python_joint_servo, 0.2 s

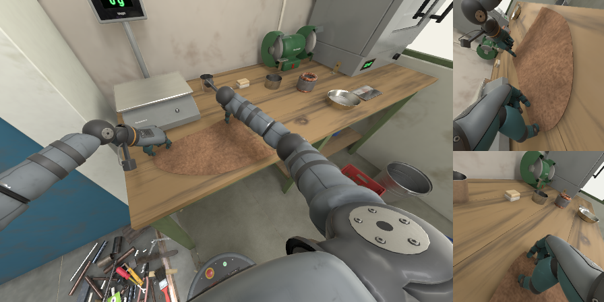R joints 59 30 -45 68 15 -91 95, 610 -305 817, 25 8 -97, 31 -95 0, 24, tips 15 20 124, 15 74 125, 6 44 74, -10 40 66, -21 39 60. L joints 81 28 -88 73 93 -45 -44, 564 29 817, 30 5 -95, -19 98 0, 25, tips 15 -19 125, 15 -75 126, 6 -44 74, -10 -40 66, -21 -39 60. Torso joints 629. Camera 123 -35 1265, 56 -28 -78, -44 -90 0
right.servo_j([1.027, 0.519, -0.778, 1.180, 0.268, -1.583, 1.652])
right.gripper.move(0.024)
right.move_thumb(0.015, 0.020, 0.124)
right.move_index(0.015, 0.074, 0.125)
right.move_middle(0.006, 0.044, 0.074)
right.move_ring(-0.010, 0.040, 0.066)
right.move_little(-0.021, 0.039, 0.060)
left.servo_j([1.413, 0.484, -1.541, 1.280, 1.630, -0.793, -0.770])
left.gripper.move(0.025)
left.move_thumb(0.015, -0.019, 0.125)
left.move_index(0.015, -0.075, 0.126)
left.move_middle(0.006, -0.044, 0.074)
left.move_ring(-0.010, -0.040, 0.066)
left.move_little(-0.021, -0.039, 0.060)
torso.move(0.629)

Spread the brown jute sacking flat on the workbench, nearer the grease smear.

right.servo_j([1.027, 0.516, -0.780, 1.173, 0.268, -1.581, 1.651])
right.move_thumb(0.015, 0.019, 0.124)
right.move_ring(-0.010, 0.040, 0.067)
left.servo_j([1.410, 0.479, -1.541, 1.271, 1.633, -0.795, -0.776])
left.gripper.move(0.023)
left.move_thumb(0.015, -0.021, 0.124)
left.move_index(0.015, -0.074, 0.125)
left.move_middle(0.006, -0.044, 0.075)
